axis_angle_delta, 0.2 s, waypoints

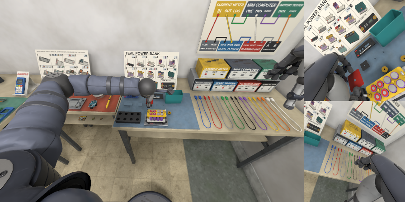R 444 -193 440, 0 0 -100, 100 0 0, 96, tips 15 -12 123, 21 106 124, 4 106 125, -13 107 122, -28 104 102. L 554 201 139, -2 8 -100, -95 -31 -1, 22, tips 17 -21 107, 17 -71 108, 6 -45 63, -10 -43 56, -22 -42 51. Base. Camera 126 28 620, 66 24 -71, 34 -94 0

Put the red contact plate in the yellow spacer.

right position: 0.0 0.0 0.0
left position: -1.6 -2.3 -1.3; rotation: -0.98 -0.20 0.09 0.5; gripper: 0.6; thumb: 0.0 -0.6 -0.2; index: 0.1 0.7 -0.2; middle: 0.0 0.0 0.0; ring: 0.0 0.1 0.0; little: 0.1 0.0 0.1
base: 0.0 0.0 0.0
